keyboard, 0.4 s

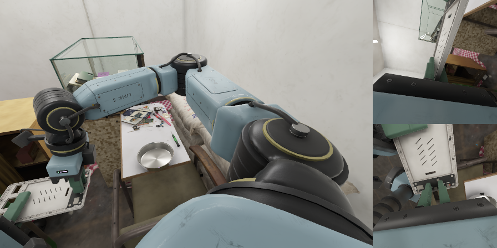R -269 354 248, -16 99 -6, -28 1 96, 18. L -387 367 214, -27 1 96, -1 100 -1, 5. Camera 1235, 0 57 82, 100 0 0

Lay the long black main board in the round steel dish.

R> a1 r3 L> f1 j1 x5
